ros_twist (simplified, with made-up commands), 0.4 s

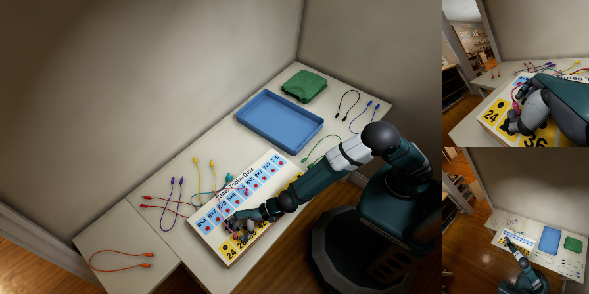R 425 567 69, -10 80 -59, 99 12 0, 16, tips 17 26 106, 17 69 108, 6 45 72. Base. Camera 155 825 1098, 45 -41 -79, -75 -66 -8

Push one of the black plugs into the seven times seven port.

twist: {linear: {x: 0.036, y: -0.119, z: 0.111}, angular: {x: -0.10, y: 0.31, z: -0.28}}
gripper: {position: 0.019}
thumb: {thumb_x: 0.000, thumb_y: 0.005, thumb_z: 0.001}
index: {index_x: 0.001, index_y: -0.005, index_z: 0.001}
middle: {middle_x: -0.001, middle_y: -0.001, middle_z: 0.004}
cmd_vel: {linear: {x: 0.000, y: 0.000}, angular: {z: 0.000}}
